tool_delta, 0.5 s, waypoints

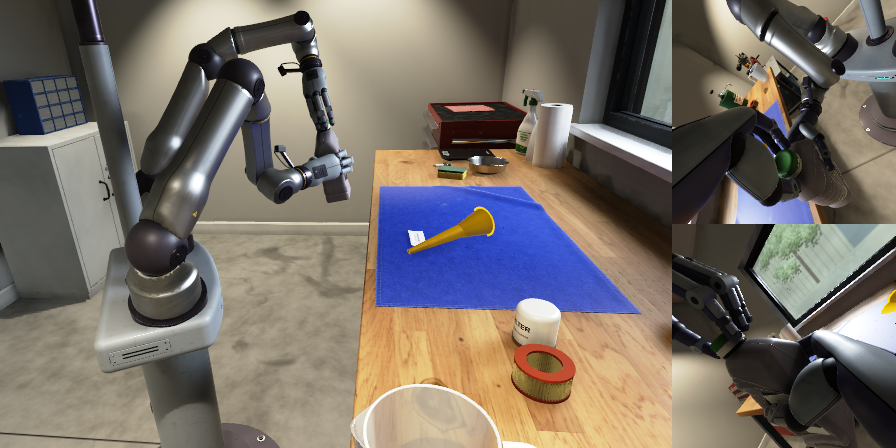R -31 317 1281, 9 12 99, 98 -20 -6, 61, tips 17 17 137, 26 94 138, 6 95 138, -16 95 134. L -50 210 1286, 25 97 5, -4 -4 100, 46, tips 16 -20 137, 25 -83 138, 6 -82 138, -14 -81 134. Camera 470, -1 38 92, 100 3 0

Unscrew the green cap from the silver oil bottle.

R501500500500500500485t505556477i497465493m500480496r500491500 L498502500500500500498t500499500i500501500m500501500r500499500
